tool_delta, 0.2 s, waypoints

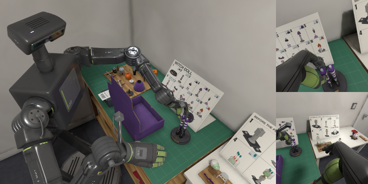R 26 606 348, 6 86 50, 99 -1 -12, 96, tips 15 -12 123, 21 106 124, 4 106 125, -13 107 122, -28 104 102. L 244 790 645, 20 95 -25, -76 -1 -65, 11, tips 14 -33 124, 24 -58 126, 7 -60 125, -10 -43 56, -22 -42 51. Base. Camera 954, -1 68 74, 100 1 0

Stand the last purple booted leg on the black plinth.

R500500500500500500500 L497501506500500500489t503483495i498511496m500507497r500500500l501501500 B500500500
